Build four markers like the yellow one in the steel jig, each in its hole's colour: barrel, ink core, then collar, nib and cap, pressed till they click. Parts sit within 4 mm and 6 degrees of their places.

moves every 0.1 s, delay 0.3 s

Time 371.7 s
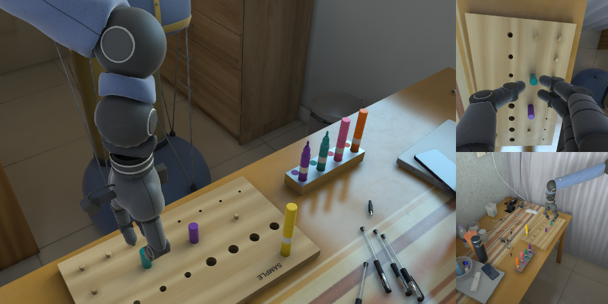C540 R466651370497600504443494582024t500476677i515522678m485522678e380526422

hold
hold
hold
hold
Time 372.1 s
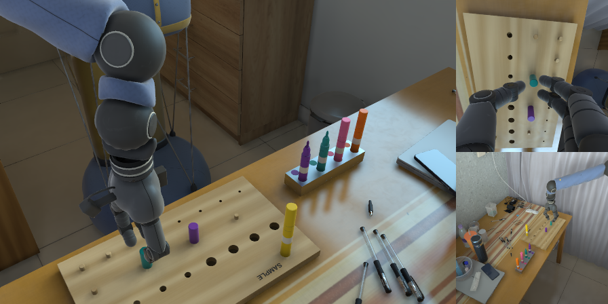C540 R465652370496600504443495582024t500476677i515522678m485522678e378529421

R500503502
R499509502
R499513501
R500514501
R500512501
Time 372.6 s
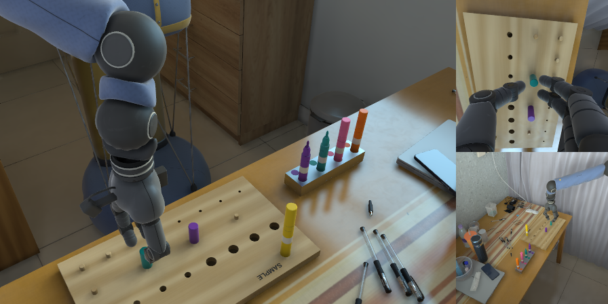C540 R465652370496600504443495582024t500476677i515522678m485522678e378529421

R500509501t500504500i500496500m500497500
R500504501t500505500i500495500m500491500
R500501502t500505500i500495500m500496500
Rt500505500i500495500m500496500
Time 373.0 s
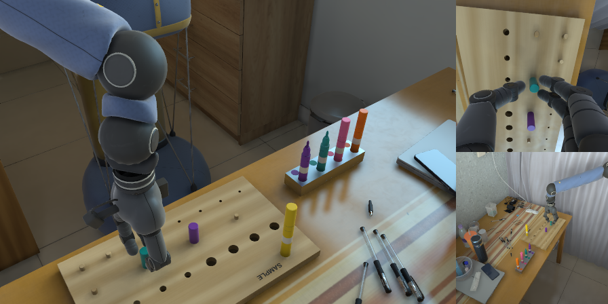C540 R465658370496600504443494582024t500476677i515522678m485522678e379533419

Rt500505500i500495500m500497500
Rt500504499i500497499
Rt500515493i500489495m500488495
Rt500524487i500481491m500481491
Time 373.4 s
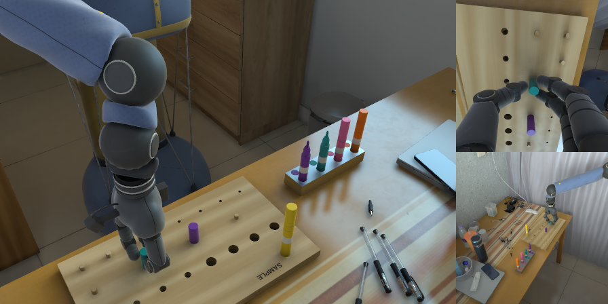C540 R465660371496600504443495582013t500482677i515517678m485516678e378534419

R500495501t500521489i500483493m500482492
R501491502t500520490i500483493
R504482504t500522489i500482492m500481492
R508474507
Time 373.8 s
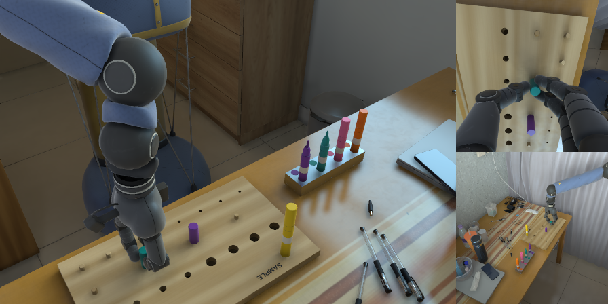C540 R465660370496600504443495582005t500486675i515513677m485513677e378534419

R518471514
R529474522m500482492e522488505
R537476527e528488506
R540478529
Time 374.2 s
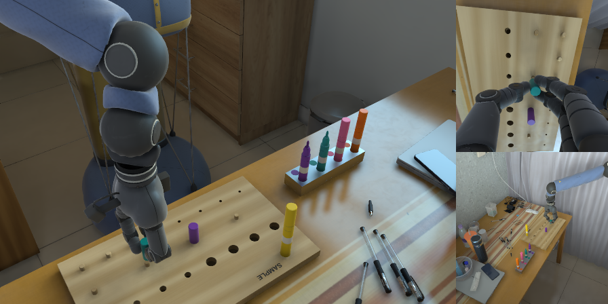C540 R467654372497600504443495582004t500487675i515513677m485513677e378531420

R540481530t500521490i500483493
R541482530
R542483531
R542483531e535494509
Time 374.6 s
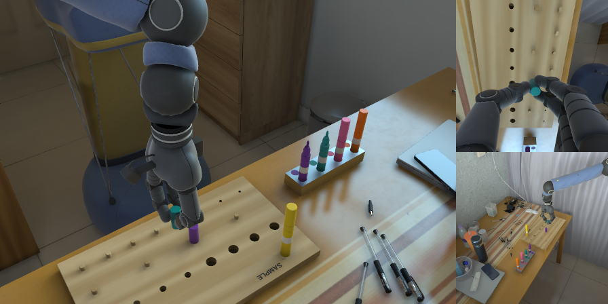C540 R481644382496600504443495582004t500487675i515513677m485513677e388525423

R541484531e536495510
R542484531t500520490i500484493m500483493e536494512
R542485531e539486518
R542485531t500519491m500484493e540485520
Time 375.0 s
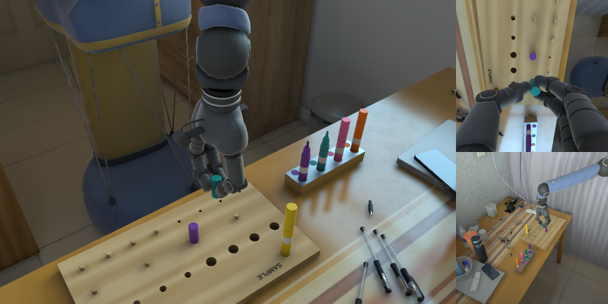C540 R499637395496600504443495582004t500486675i515513677m485513677e401522426

R542486531e538493517
R541487531
R541489531i500485494
R543489531
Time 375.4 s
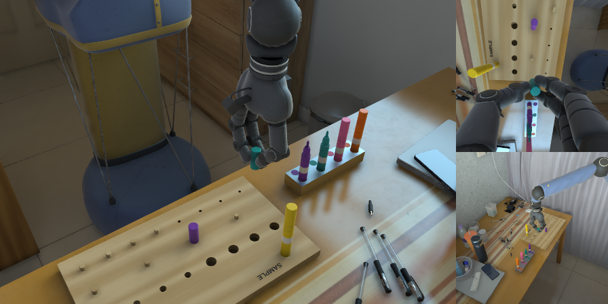C540 R517631408496600504443494582004t500486675i515513677m485513677e417515434

R543491531
R541493531e541497525
R536497528e537494527
R531500524e532500522
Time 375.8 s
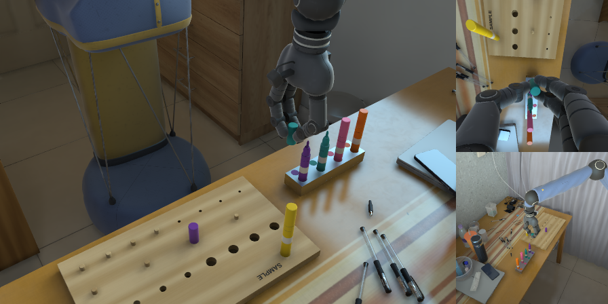C540 R535626420496600504443494582004t500486675i515513677m485513677e432514441

R520507516
R511511508
R504509503
R501504502t500518492
